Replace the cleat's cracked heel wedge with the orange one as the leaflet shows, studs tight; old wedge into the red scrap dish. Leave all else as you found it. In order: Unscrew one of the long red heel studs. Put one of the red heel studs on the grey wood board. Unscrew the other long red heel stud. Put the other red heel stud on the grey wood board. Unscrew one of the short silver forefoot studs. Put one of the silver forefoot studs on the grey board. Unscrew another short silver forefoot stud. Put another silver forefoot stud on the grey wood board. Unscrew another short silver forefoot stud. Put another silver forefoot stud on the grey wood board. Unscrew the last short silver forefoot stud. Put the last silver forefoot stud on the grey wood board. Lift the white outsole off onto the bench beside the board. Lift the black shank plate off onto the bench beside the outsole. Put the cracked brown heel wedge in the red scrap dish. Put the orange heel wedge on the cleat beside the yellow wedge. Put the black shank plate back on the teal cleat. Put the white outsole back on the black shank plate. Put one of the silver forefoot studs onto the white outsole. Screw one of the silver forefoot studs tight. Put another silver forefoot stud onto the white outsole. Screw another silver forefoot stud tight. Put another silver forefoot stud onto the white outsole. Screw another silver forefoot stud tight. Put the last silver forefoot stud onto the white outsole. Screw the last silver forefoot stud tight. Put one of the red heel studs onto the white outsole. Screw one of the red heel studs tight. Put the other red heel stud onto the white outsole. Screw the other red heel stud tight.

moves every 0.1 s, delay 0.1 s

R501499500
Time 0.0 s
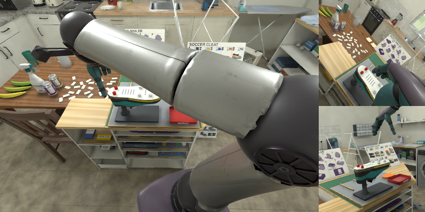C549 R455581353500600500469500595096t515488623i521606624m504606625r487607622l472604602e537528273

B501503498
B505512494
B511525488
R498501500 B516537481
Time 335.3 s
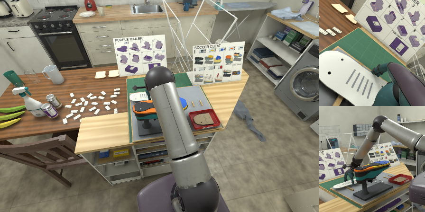C549 R486685441500600502483498598088t515496625i524598626m506600625r490543556l478542551e505576348

R501442496
R502433494499500500500
R502428493
R503426492
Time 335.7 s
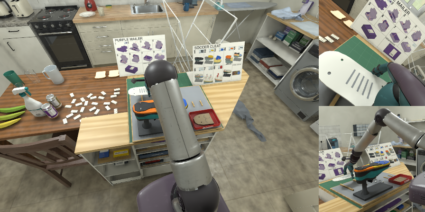C549 R486669441500600502483498598088t515496625i524598626m506600625r490543556l478542551e506566342

R504426489499499500500e504467470
R506429481e505466466
R510435470499500500500t502531501e508463461
R514446457499500500500
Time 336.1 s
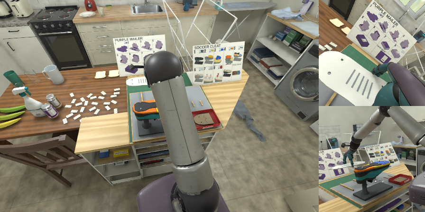C549 R487645438500600502482498598088t515496625i524598626m506600625r490543556l478542551e508554332

R518460446
R522474438499500500500
R524486433
R524494430
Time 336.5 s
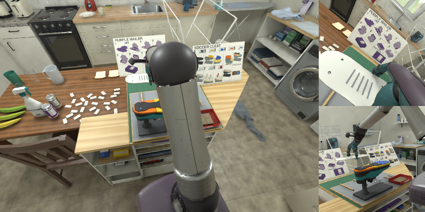C549 R491631422499600501482499598088t516496625i524598626m506600625r490543556l478542551e513541316

R524498429
R524500430
R524500430
R522504438
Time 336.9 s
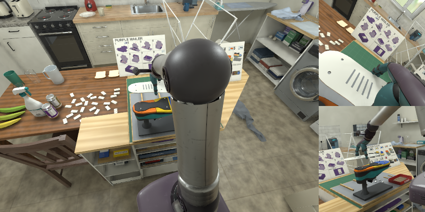C549 R499629400499600501482499598088t516496625i524598626m506600625r490543556l478542551e520532298

R517511452500500500500
R511518468
R506521483501500500500
R503518493
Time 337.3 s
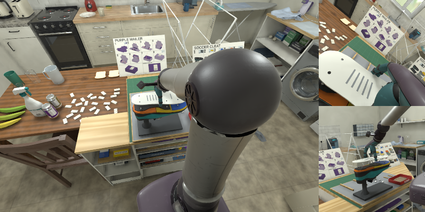C549 R504632383499600501483499598088t516496625i524598626m506600625r490543556l478542551e526529286

hold
Rt500530500
R501501499
hold
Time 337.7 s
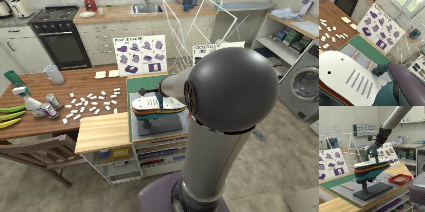C549 R505637381499600502483498598088t516496625i524598626m506600625r490543556l478542551e525529287

hold
R500500500501500499500
R499501500501500498500
hold
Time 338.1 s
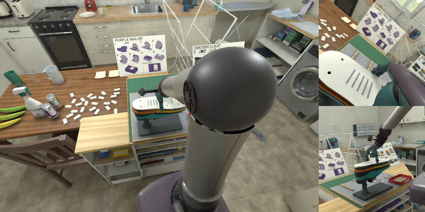C549 R505637382500600502482498598088t516496624i524598626m506600625r490543556l478542551e525529287

hold
R501499499500500499500
hold
hold
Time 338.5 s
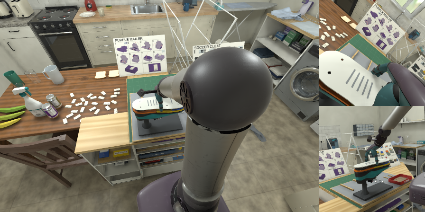C549 R505637382502600503482498598088t516496624i524598626m506600625r490543556l478542551e524529287

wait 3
R501500500
R501501500
R501503499e500504500
R501504499e500505499
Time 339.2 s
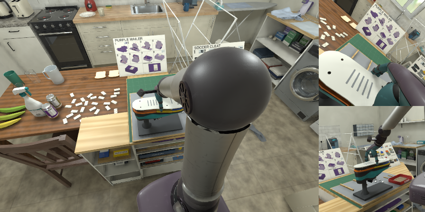C549 R505638382502600503482498598088t516496624i524598626m506600625r490543556l478542551e524529287

R501505499e500506499
R501504499e500506499
R501504499e500506499
R501504499e500505499
